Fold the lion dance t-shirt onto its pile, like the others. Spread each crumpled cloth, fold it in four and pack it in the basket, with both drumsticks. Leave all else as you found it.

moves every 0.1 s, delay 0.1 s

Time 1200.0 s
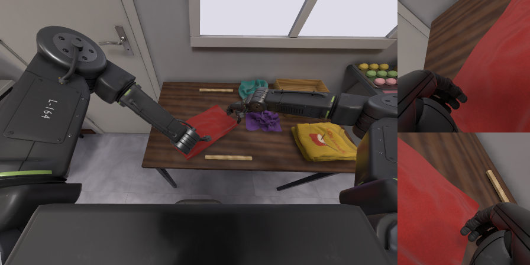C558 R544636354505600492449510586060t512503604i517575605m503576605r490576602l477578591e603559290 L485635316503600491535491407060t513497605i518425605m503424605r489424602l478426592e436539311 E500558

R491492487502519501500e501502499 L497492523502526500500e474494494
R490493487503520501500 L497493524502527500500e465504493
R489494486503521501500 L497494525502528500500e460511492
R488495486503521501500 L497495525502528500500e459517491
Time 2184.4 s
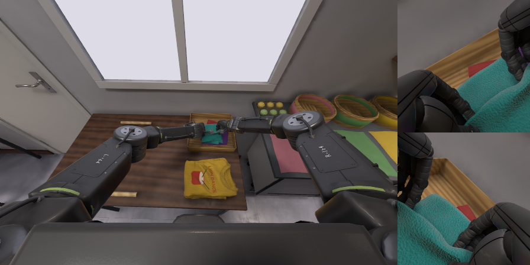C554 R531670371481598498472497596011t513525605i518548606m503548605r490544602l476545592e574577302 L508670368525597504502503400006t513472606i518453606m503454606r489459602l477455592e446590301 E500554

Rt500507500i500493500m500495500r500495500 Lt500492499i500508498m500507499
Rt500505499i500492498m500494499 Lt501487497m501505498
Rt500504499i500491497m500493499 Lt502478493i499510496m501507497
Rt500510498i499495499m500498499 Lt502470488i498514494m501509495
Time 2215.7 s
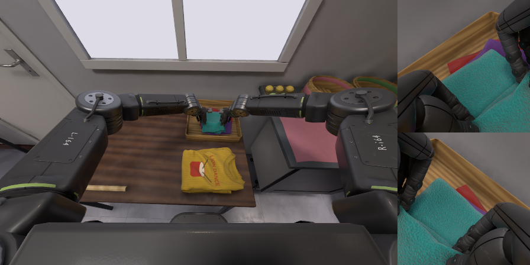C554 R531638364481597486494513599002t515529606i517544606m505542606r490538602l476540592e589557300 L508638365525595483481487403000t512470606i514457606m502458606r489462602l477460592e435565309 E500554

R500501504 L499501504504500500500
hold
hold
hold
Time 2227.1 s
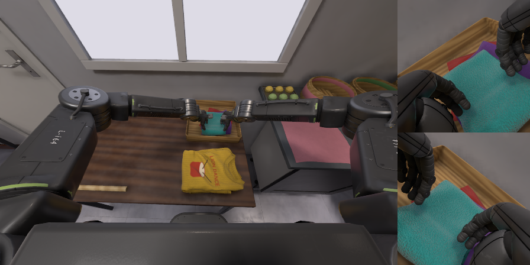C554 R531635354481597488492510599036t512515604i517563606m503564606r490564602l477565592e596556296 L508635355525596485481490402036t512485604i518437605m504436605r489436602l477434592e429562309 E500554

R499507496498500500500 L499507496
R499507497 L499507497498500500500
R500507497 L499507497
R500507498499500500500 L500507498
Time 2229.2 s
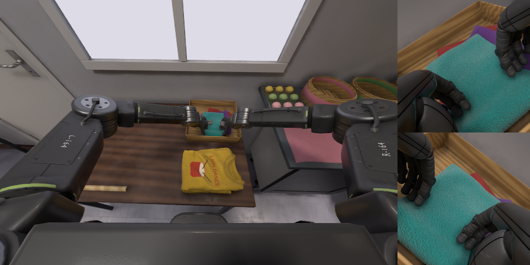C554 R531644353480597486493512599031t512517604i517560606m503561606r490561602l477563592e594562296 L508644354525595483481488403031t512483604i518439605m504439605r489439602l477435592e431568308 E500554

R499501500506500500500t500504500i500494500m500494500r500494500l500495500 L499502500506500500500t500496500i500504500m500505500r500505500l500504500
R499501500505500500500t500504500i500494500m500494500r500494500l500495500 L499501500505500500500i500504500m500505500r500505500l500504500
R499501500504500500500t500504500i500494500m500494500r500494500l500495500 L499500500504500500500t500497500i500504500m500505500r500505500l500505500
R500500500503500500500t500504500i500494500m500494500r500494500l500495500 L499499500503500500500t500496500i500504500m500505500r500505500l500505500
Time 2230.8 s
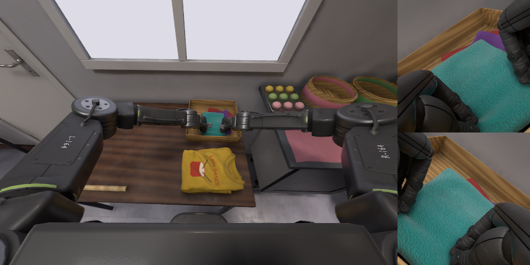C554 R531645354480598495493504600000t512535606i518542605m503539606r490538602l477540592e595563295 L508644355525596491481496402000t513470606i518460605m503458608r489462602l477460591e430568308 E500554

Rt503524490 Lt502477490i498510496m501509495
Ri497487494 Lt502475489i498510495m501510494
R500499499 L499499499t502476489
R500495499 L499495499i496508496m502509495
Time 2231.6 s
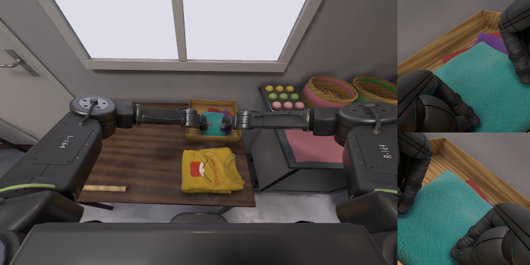C554 R531643354480598495493504600000t510540604i517541605m502539605r490538602l477540592e596562295 L508642356525596492481497402000t512458602i520462604m503462605r489462602l477460591e429568308 E500554

R499475508 L500475508501499500500i496509495
R499475510502499500500 L500475510502499500500t500507502i498497501m500499500r500499500
R499476512502499500500t502497500i500501500m501503500r500504500l500504500 L499476511503499500500m500497500r500496500l500496500e502485503
R500479513502499500500 L499479511i498496501
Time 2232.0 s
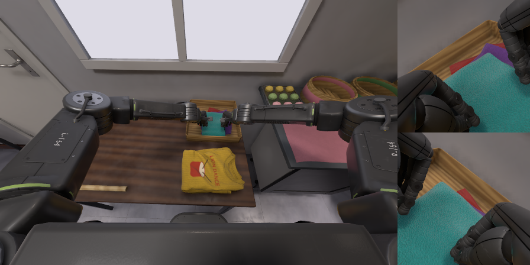C554 R531635357481598496493503600000t510540604i517541605m502539605r490538602l477540592e596558296 L508635358526596493482498402000t512458602i520462604m503461606r489461602l477460591e429564308 E500554

R500482512502499500500i500499500e495489504 L499482510502499500500t500505501i500499500
R500487509502499500500t501502499i500497499 L500487508t500502500i500501500
Rt501503499
L500496501501500500500t500502500i500501500
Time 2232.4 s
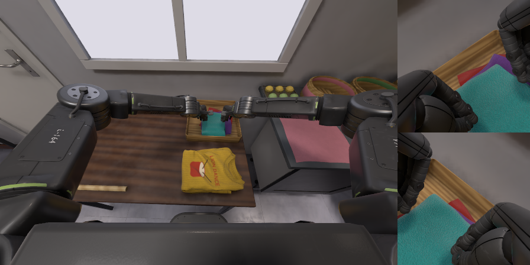C554 R531630361481598497492501600000t512537604i518544606m503541605r490542602l477544592e596555296 L508630361526597495483499401000t511459602i519459605m503459605r489458602l477456591e429560309 E500554

Ri500497499
Lt499503500i501500500
R499499499 L499499499
Li501499500
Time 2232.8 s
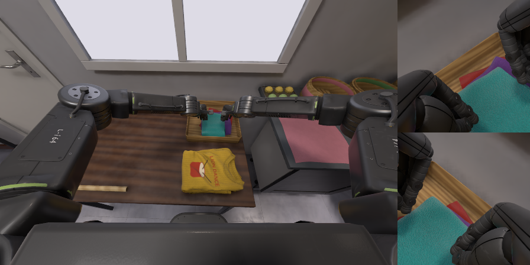C554 R531630362481598498491500600000t512538604i518544606m503541605r490542602l477544592e595555296 L508630362526597496483500401000t512460601i520459605m503460605r489458602l477456591e430560309 E500554

hold
Lt498503500
Rt500502499 Li501497501
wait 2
Ri500497499 Lt497503500i501497501m499498501
Rm500500499
hold
Rt500502499 Li501499501
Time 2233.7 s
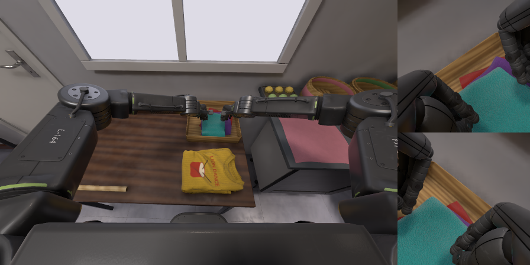C554 R531630362481598498491500600000t512538604i519543606m503541605r490542602l477544592e595555296 L508630362526597496483500401000t512461600i521458606m503460605r489458602l477456591e430560309 E500554

R500499499t500495500i500504501m500506501r499506501l498506501 L499499499500499500500t497513503i501491502m499489503r499491503l498492502
Rt500481501i502516502m499514502r499514502l498517502 Lt497529505i502472503m498470505r499475504l497473502
R501499499t500472501i500525501m500528502r500523501l499525500 L499499498500498500500t498545502i500457498m499457501r498457500l498462496
R502498499t500474500m500520500r501523499 L499499498500497500500t501537499i498464496m501463498r500466498l502471494
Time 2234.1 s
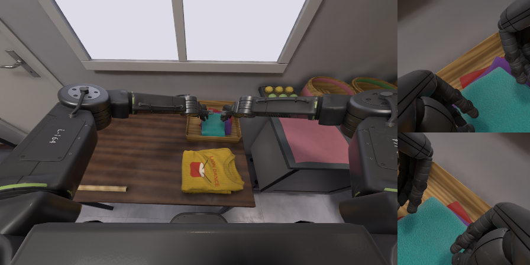C554 R531630362481598498491500600003t512532604i519548607m503547605r489548603l475550593e595555296 L508630362526597496484500401013t509473603i522447608m501448608r488448605l474446594e430560309 E500554

R502498499500499500500i498515498m501512499l501511499 Lt502525497i497478495m502478496r502481497l503485494
R502498499t500493500m501506499r500507499l501506499 L498500498500497500500t502510498i497492498r502490497l502493497
R502498499t500498500i499503499 L498500498501497500500m501497499l501494497
R502498499 L498500498501496500500t501501500l500494497
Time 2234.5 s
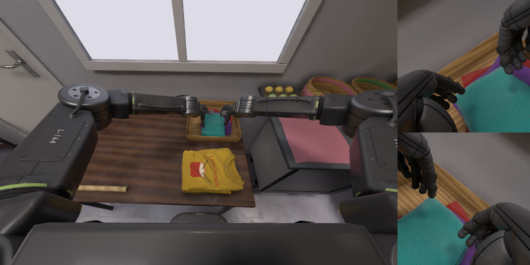C554 R531630362481598498491500600050t512507604i518571606m503568606r490570602l476571593e596555296 L508630362526597497486500401080t510511603i520410604m502411606r489414603l477419589e430560309 E500554

R503498498t501501500 L498499498501496500500t501500500r500499500l499496498
R503498498500499500500t501501500i500499499 L498499498500496500500
R503498498 L498499498500496500500i499500500
R503498499 L498500498500496500500t501499500i499501500
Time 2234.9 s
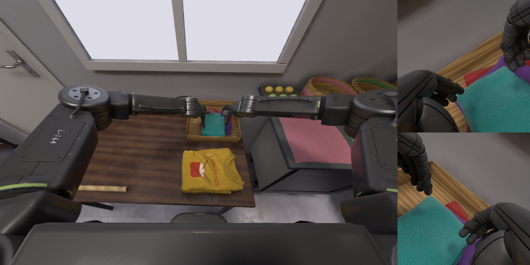C554 R532630362481598498490500600051t512507604i518571606m504571606r489571602l476573592e597555295 L508630362526597498490501401080t511512603i519410604m503410606r489410602l476413586e429561309 E500554

R503498499 L498500497500495500500
R503498499501499500500 L498500497500495500500t501500501
R503497498 L498499497501495500500
R503497498 L498499498501496501500
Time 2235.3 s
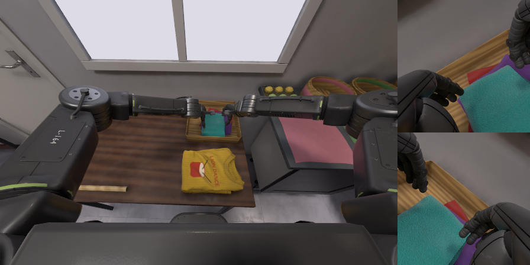C554 R533629362481598498489500599050t513508604i518570605m504571606r489571602l476573592e597554295 L507630362526597499495501400080t513511603i518411604m503410606r489410602l476413586e429561309 E500554

R503497498 L498499498501495501500
R503498498 L498499498500495501500
R503498498500499500500 L498500497500495500500
R503498498 L497499497500495500500
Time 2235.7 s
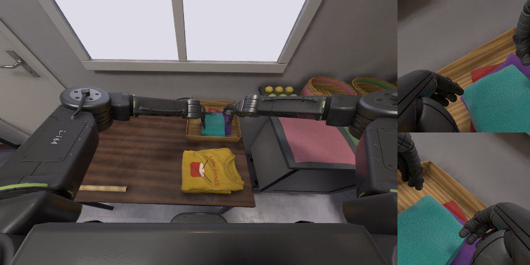C554 R534629361481598498489500599050t513508604i518570605m504571606r489571602l476573592e598554294 L507630361525597501500501400080t513511603i518411604m503410606r489410602l476413586e430562309 E500554

R503497498 L497499497501495500500
R503497498 L497499498501495501500
R503497498 L498500497501495501500
R503498498 L498500497501495501500
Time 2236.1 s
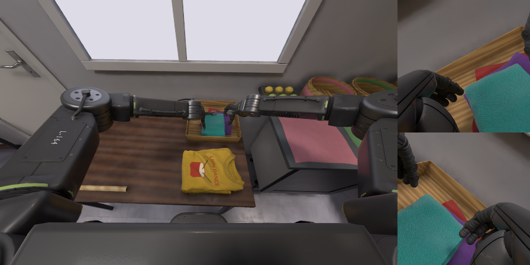C554 R536628361481598498488500599050t513508604i518570605m504571606r489571602l476573592e599554293 L506630361525597503505502400080t513511603i518411604m503410606r489410602l476413586e430562309 E500554

R503498499 L498501497501495500500
R504498498 L497501498501495500500
R504498498 L497502498500495501500
R503498498 L497503497500495501500
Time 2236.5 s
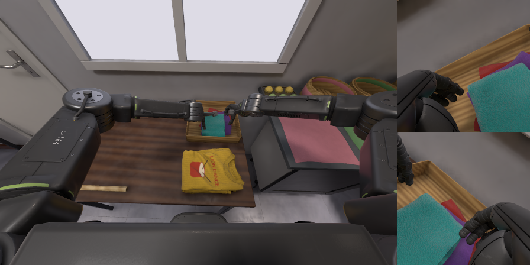C554 R537628361481598498488500599050t513508604i518570605m504571606r489571602l476573592e600553293 L505630361524597505510503401080t513511603i518411604m503410606r489410602l476413586e430563309 E500554

R503498498 L497504497500495501500
R503497498 L497504497501495501500
R503497498 L497505497501495501500
R503497498 L497505497501495501500e506502501
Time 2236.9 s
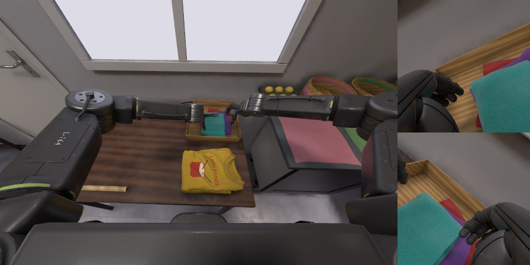C554 R538627361481598498488500599050t513508604i518570605m504571606r489571602l476573592e601553292 L505632360523597506516503401080t513511603i518411604m503410606r489410602l476413586e431564309 E500554

R502498498 L498505497501495501500
R502498498 L497505498501496501500
R502498498 L498505498501496501500
R502498498 L497505498500496501500
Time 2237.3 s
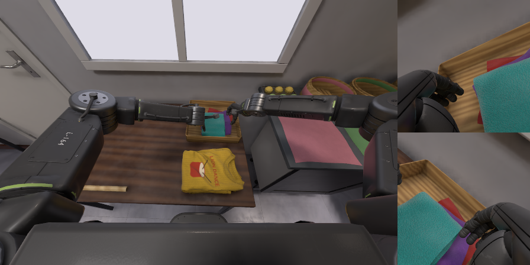C554 R539627360481598498488500599050t513508604i518570605m504571606r489571602l476573592e602553292 L504633360521597509521504402080t513511603i518411604m503410606r489410602l476413586e432564309 E500554

R502498498 L497505498
R502498498 L497504498500497501500
R502498498 L498504498501497501500
R501498498 L498504497501497501500
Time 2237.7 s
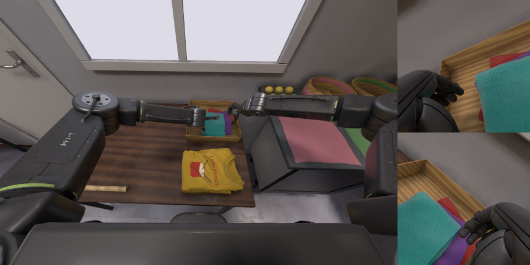C554 R540626360481598498488500599050t513508604i518570605m504571606r489571602l476573592e602553291 L503635360520598509524504403080t513511603i518411604m503410606r489410602l476413586e433566309 E500554

R501498498 L498504497501497500500
R501498498
L499502498500498500500
hold
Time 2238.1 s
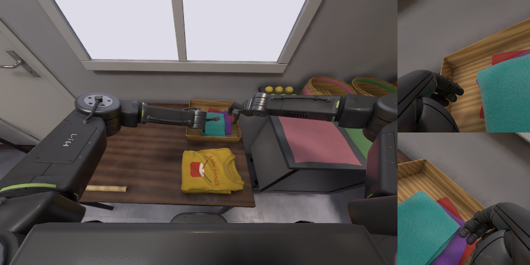C554 R540626360481598498488500599050t513508604i518570605m504571606r489571602l476573592e603552290 L503636359519598511527505404080t513511603i518411604m503410606r489410602l476413586e433567309 E500554

hold
hold
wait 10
L499501499
L499503499
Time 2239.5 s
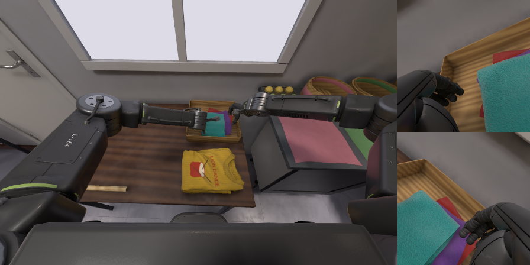C554 R541626360481598498488500599050t513508604i518570605m504571606r489571602l476573592e603552290 L503637359519598511528505404080t513511603i518411604m503410606r489410602l476413586e434567309 E500554

L499505499
L499507499
L499507499
L499508499
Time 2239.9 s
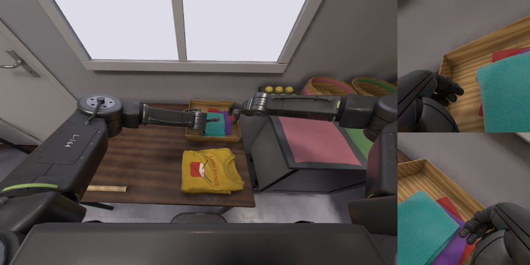C554 R541626360481598498488500599050t513508604i518570605m504571606r489571602l476573592e603552290 L503638359519598511528505404080t513511603i518411604m503410606r489410602l476413586e434568309 E500554

L499508499
L499508499
L498507499
L498507499
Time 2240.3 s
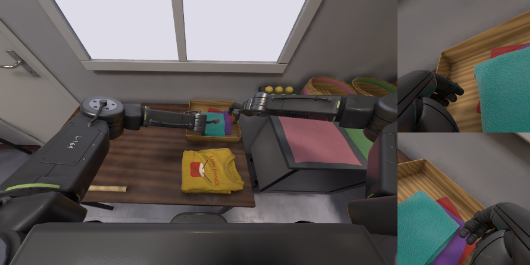C554 R541626360481598498488500599050t513508604i518570605m504571606r489571602l476573592e603552290 L503641359519598511528505404080t513511603i518411604m503410606r489410602l476413586e435570308 E500554

L498507499
L499508499
L499508499
L499508499e504502500
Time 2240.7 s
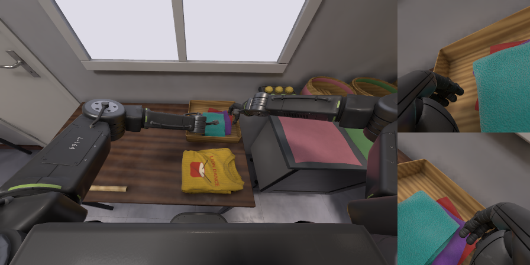C554 R541626360481598498488500599050t513508604i518570605m504571606r489571602l476573592e603552290 L503643359519598511528505404080t513511603i518411604m503410606r489410602l476413586e435571308 E500554

L499507499
L499507499
L499507499
L499507499
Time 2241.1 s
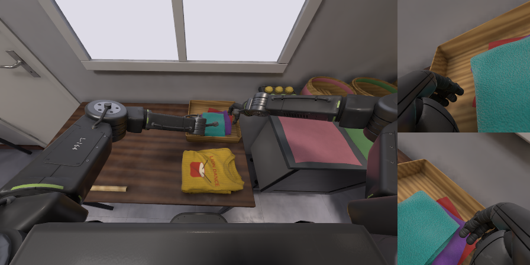C554 R541626360481598498488500599050t513508604i518570605m504571606r489571602l476573592e603552290 L502646359519598511528505404080t513511603i518411604m503410606r489410602l476413586e436572308 E500554

L499507499
L499507499
L499507499
hold
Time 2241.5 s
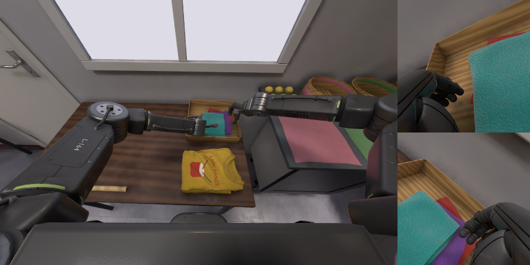C554 R541626360481598498488500599050t513508604i518570605m504571606r489571602l476573592e603552290 L502648359519598511528505404080t513511603i518411604m503410606r489410602l476413586e436573308 E500554

hold
hold
hold
hold
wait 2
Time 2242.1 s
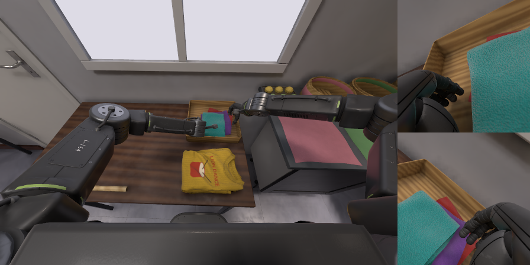C554 R541626360481598498488500599050t513508604i518570605m504571606r489571602l476573592e603552290 L502650359519598511528505404080t513511603i518411604m503410606r489410602l476413586e437574307 E500554

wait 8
L499499499501500500500
L500499500502500501500
L500499500503501501500
L500499500504501501500
L500498500505501501500
L500498500505500501500
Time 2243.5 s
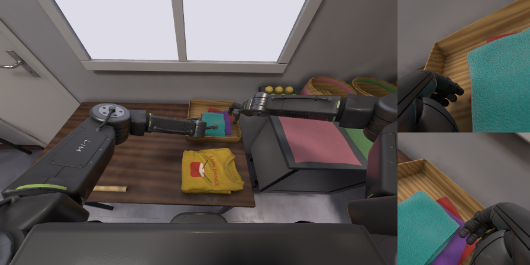C554 R541626360481598498488500599050t513508604i518570605m504571606r489571602l476573592e603552290 L502649359518597513528508404080t513511603i518411604m503410606r489410602l476413586e437574307 E500554

L500498501505500502500
L501498501505501502500
L501498501506501502500
L501497501506502502500
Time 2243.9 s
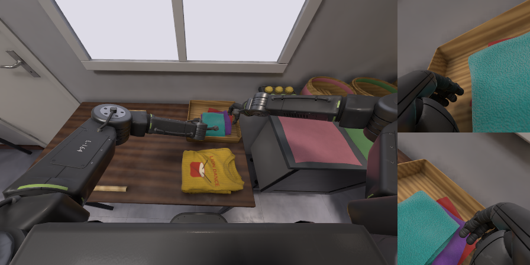C554 R541626360481598498488500599050t513508604i518570605m504571606r489571602l476573592e603552290 L503649360517597518527513405080t513511603i518411604m503410606r489410602l476413586e438575307 E500554

L501497501506502502500
L502497501506502502500
L502497501506502502500
L503497501506503502500
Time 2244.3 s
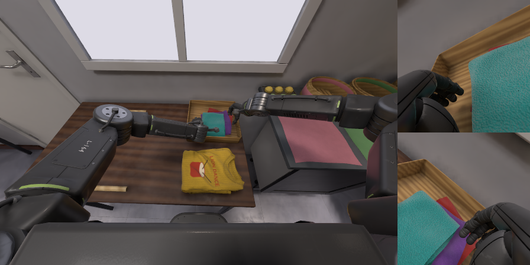C554 R541626360481598498488500599050t513508604i518570605m504571606r489571602l476573592e603552290 L503648361515596524525519405080t513511603i518411604m503410606r489410602l476413586e438575307 E500554

L503497501506504502500
L503497502506505502500
L503497502505505502500
L503497502504505502500e503497501
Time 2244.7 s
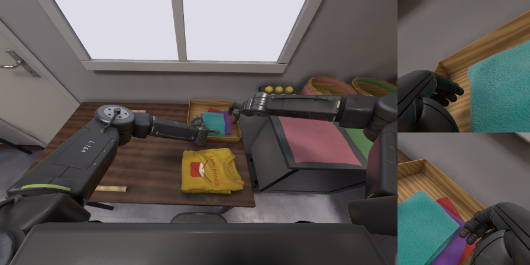C554 R541626360481598498488500599050t513508604i518570605m504571606r489571602l476573592e603552290 L504648362514595529521526406080t513511603i518411604m503410606r489410602l476413586e439576307 E500554

L503498501504505501500
L503498501503506501500
L502498501502506501500
L502498501502506501500
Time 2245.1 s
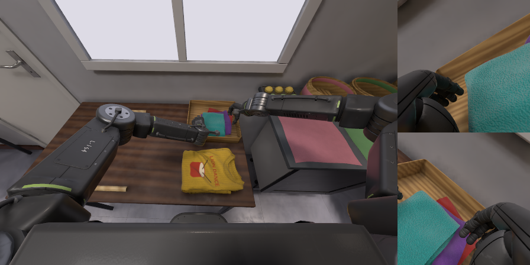C554 R541626360481598498488500599050t513508604i518570605m504571606r489571602l476573592e603552290 L505647362514594532516530406080t513511603i518411604m503410606r489410602l476413586e440575307 E500554

L502498501502506501500e496505498
L502498501502505501500
L502499501501505501500
L502499501501505501500
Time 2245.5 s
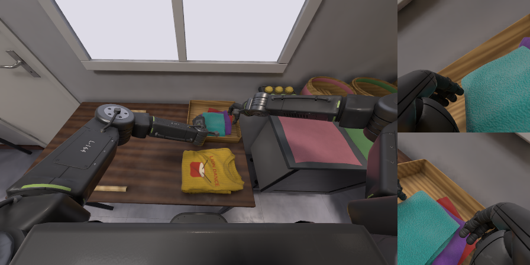C554 R541626360481598498488500599050t513508604i518570605m504571606r489571602l476573592e603552290 L506647363515593533509532406080t513511603i518411604m503410606r489410602l476413586e439576307 E500554

L502499500501505501500
L502499500501505501500
L502499500500505501500
L502499500500504501500
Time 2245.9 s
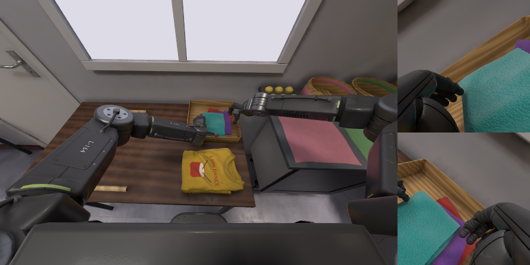C554 R541626360481598498488500599050t513508604i518570605m504571606r489571602l476573592e603552290 L507647364515593533504533406080t513511603i518411604m503410606r489410602l476413586e438576307 E500554

Lt500499500
hold
hold
hold
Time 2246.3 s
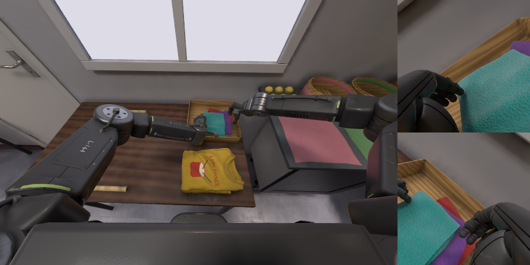C554 R541626360481598498488500599050t513508604i518570605m504571606r489571602l476573592e603552290 L508647364515593532500533406080t513510603i518411604m503410606r489410602l476413586e438575307 E500554

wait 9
L499499498500501500500t500491502i500506502m500503500r500503500l501502501
L500498497t500486502i500513502m500508500r500508500l501506503
L500499496499502499500t500483501i500515501m500511500r500511500l501508504
L500499496t500488500m500511499r500511500l500507503
L500499496499502499500t500489500i500508500m500511500r500511500l500508503
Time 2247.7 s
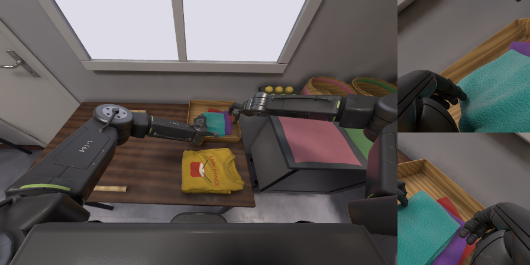C554 R541626360481598498488500599050t513508604i518570605m504571606r489571602l476573592e603552290 L508646363516593532499533405070t513501605i518421606m503416606r489416602l477416588e438575307 E500554

L500499496t500488500i500511500m500512500r500511500l500509502
L500499495499502499500t500491500i500511500m500512500r500511500l500512501
Li500506500m500512500r500512500l500513500
L499500495499502499500t500497500i500505500m500505500r500505500l500504500
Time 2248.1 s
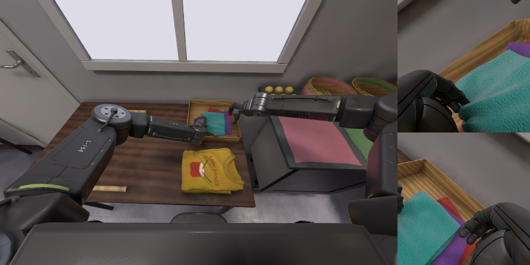C554 R541626360481598498488500599050t513508604i518570605m504571606r489571602l476573592e603552290 L508646362517594531498532405038t512485605i518436606m503432605r489431602l477430592e437575307 E500554

L499500496t500497500m500504500r500505500l500504500
L500500495499502500500t501496499i500505499m500501499r500507500l500507500
L500500495499502500500t501488497i499509498m500504499r500508500l500508500
L500499495499502499500t502482496i499512497m501506499l500506500
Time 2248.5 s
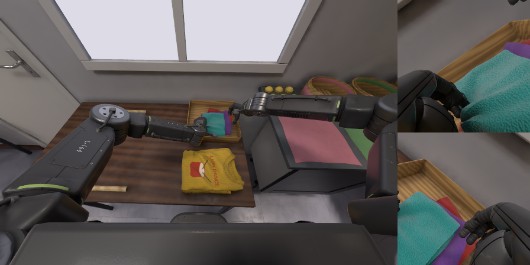C554 R541626360481598498488500599050t513508604i518570605m504571606r489571602l476573592e603552290 L508647361518594530496531405030t512482604i518439606m503439605r489440603l477438592e436575307 E500554

L500499495t501487497i499509498m501504499r500503500
L499499495499502499500t501495499m500503500r500503500l500503500
L499500495t500499500i500505499r500504500l500504500
L499500496499502500500t500501501i500504500m500500501
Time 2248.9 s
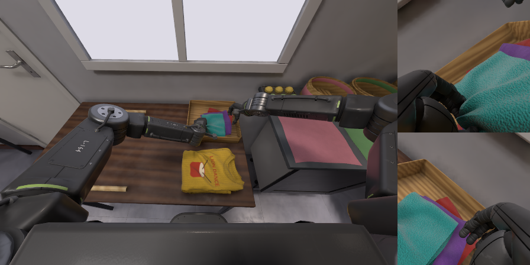C554 R541626360481598498488500599050t513508604i518570605m504571606r489571602l476573592e603552290 L509646360520594528495530405015t513473603i517445605m504444604r489446603l477445592e435575307 E500554

L499500496t500501501
L500499495499502499500m500500501r500502500l500502500
L500499495m500501500
L500499495499502499500t500499500r500502500l500502500
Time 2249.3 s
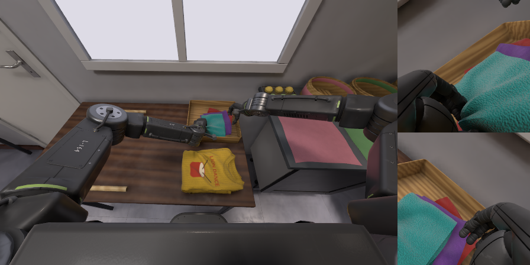C554 R541626360481598498488500599050t513508604i518570605m504571606r489571602l476573592e603552290 L509647359520594527493529405018t513476604i517445605m504444605r489450603l477448592e434575307 E500554

L499499496m500501500
Lt500499500
hold
L499500498
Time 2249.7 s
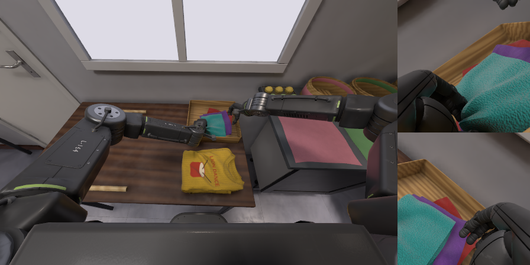C554 R541626360481598498488500599050t513508604i518570605m504571606r489571602l476573592e603552290 L509646358521594526492528404018t513477604i517446605m504445605r489452603l477450592e433574307 E500554

Lt500499500r500501500l500501500
hold
Lm500501500
L500499499
L500497499
L500495498
L499494497
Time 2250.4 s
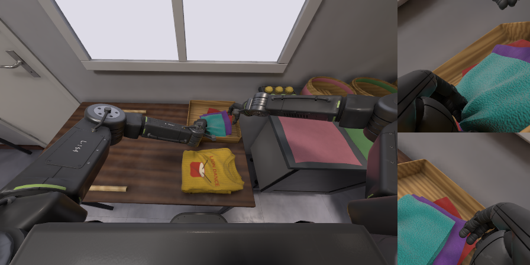C554 R541626360481598498488500599050t513508604i518570605m504571606r489571602l476573592e603552290 L509646357521594526492528404018t512477605i517446605m504446605r489453603l477451592e433574307 E500554

L499493497
L499494497
L499495498
hold
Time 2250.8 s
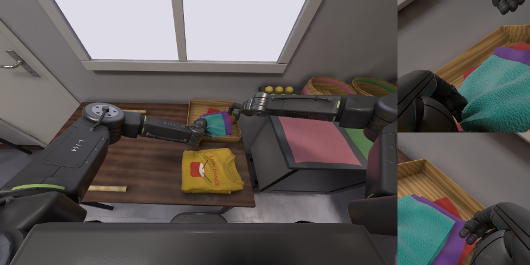C554 R541626360481598498488500599050t513508604i518570605m504571606r489571602l476573592e603552290 L509645357521594526492528404018t512477605i517446605m504446605r489453603l477451592e432573307 E500554

hold
L500498499
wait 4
Lt501493498i500506499m500502499
Lt501485496i500509498m500504499
